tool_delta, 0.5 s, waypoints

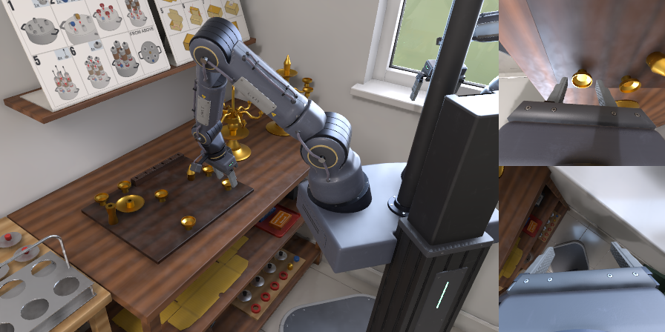R 592 495 1199, -2 97 26, 100 0 8, 110. L -52 744 1073, 24 94 25, -72 0 69, 54. Base. Camera 799, 2 54 84, 100 -3 0

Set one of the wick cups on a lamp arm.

R500500500 L499501516501501500500 B500500500
